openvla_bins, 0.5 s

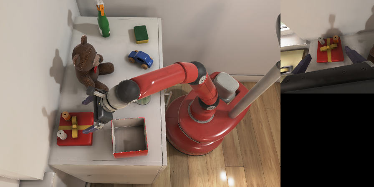R -205 87 849, -74 42 52, -14 -86 49, 110. Camera 1770, 1 -45 -89

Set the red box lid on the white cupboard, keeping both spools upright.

146 117 113 128 128 128 254
